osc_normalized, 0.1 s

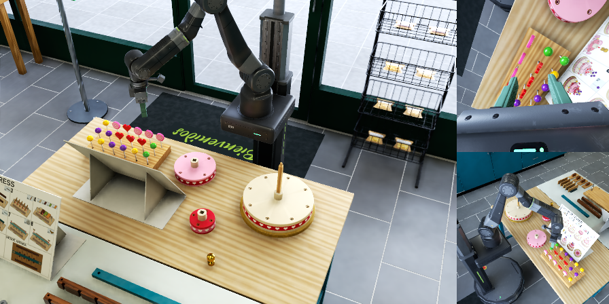R 408 -355 244, 0 1 -100, 80 60 0, 51. Base. Camera 1646 633 1346, -68 -33 -65, -43 90 -1

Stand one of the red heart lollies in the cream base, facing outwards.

[0.025, -0.009, -0.074, 0.002, 0.002, -0.117, 0.22, 0.000, 0.000, 0.000]
